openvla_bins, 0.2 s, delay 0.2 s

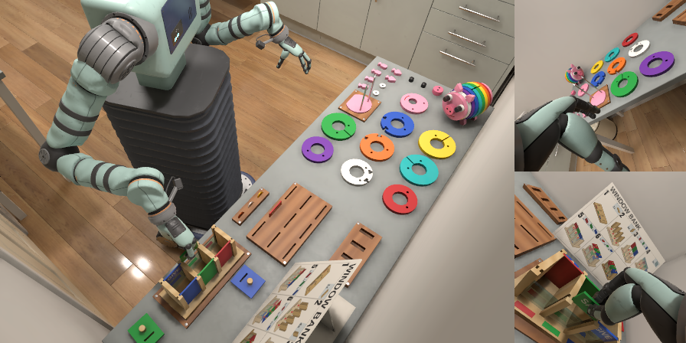R -170 196 951, 2 66 75, 69 54 -49, 0, tips 13 31 104, 18 42 105, 4 45 106. L 122 -355 1318, 3 57 82, -96 -21 18, 81, tips 13 10 103, 18 -89 104, 3 -90 105. Base. Camera 1023, -3 -57 -82

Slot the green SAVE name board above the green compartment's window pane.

129 132 134 128 128 128 2 128 128 128 128 128 128 128 128 128 128 128 128 128 128 128 255 128 128 128 128 128 128 128 128 128 128 128 128
